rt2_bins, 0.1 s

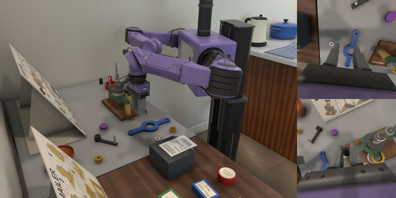R 438 80 163, 61 9 -79, 14 -99 0, 21. L 401 260 133, 1 0 -100, 40 -92 0, 39. Base. Camera 489 1142 613, -13 -89 -44, -99 16 -2

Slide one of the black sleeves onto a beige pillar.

0 128 128 121 128 128 128 255 128 128 128 128 128 128 150 128 128 128
